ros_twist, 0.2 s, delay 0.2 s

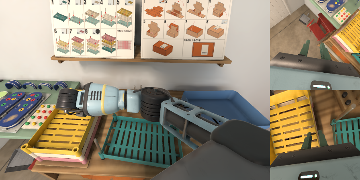R 614 -8 160, 43 -26 -87, -51 -86 0, 24. L 368 493 334, 61 4 -79, 8 -100 0, 35. Base. Head -27 40. Camera 159 -39 631, 68 -35 -64, -45 -89 0

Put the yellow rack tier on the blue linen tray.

right_twist: {linear: {x: -0.003, y: 0.001, z: -0.039}, angular: {x: 0.00, y: 0.00, z: 0.00}}
right_gripper: {position: 0.024}
left_twist: {linear: {x: 0.000, y: 0.000, z: 0.000}, angular: {x: 0.00, y: 0.00, z: 0.00}}
left_gripper: {position: 0.035}
cmd_vel: {linear: {x: 0.000, y: 0.000}, angular: {z: 0.00}}
head: {pan: 0.00, tilt: 0.00}
